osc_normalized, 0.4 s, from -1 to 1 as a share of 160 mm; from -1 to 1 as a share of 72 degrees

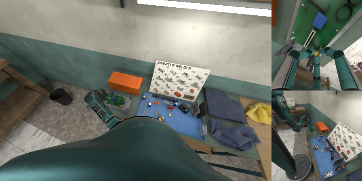R 394 360 39, 8 13 -99, -100 7 -7, 14, tips 0 -14 151, 13 8 151, -14 8 152. Base. Camera 98 13 764, 53 10 -84, 19 -98 0

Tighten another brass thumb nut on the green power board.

[-0.001, 0.004, -0.004, 0.001, -0.003, 0.005, 0.76, 0.000, -0.062, 0.032, 0.090, 0.051, 0.050, -0.093, 0.052, 0.046, 0.000, 0.000, 0.000]
